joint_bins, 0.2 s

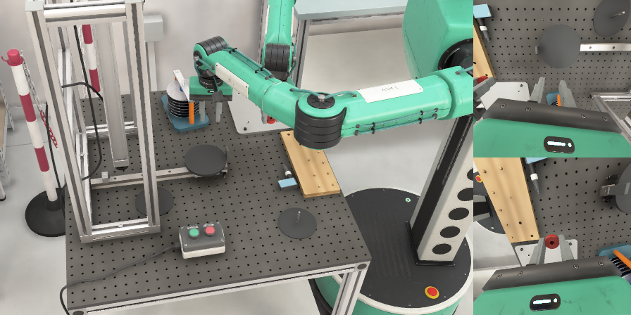R joints 83 13 -95 97 -98 85 -20, 516 46 113, -1 0 -100, 97 26 -1, 28. L joints 91 23 -97 77 92 -83 -34, 687 103 161, 1 0 -100, 100 4 1, 30. Torso joints 641. Base. Camera 651 1314 1231, -2 -70 -71, -100 -1 4

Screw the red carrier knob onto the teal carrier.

134 135 131 114 134 129 77 46 133 152 126 152 129 127 107 71 125 128 128 128
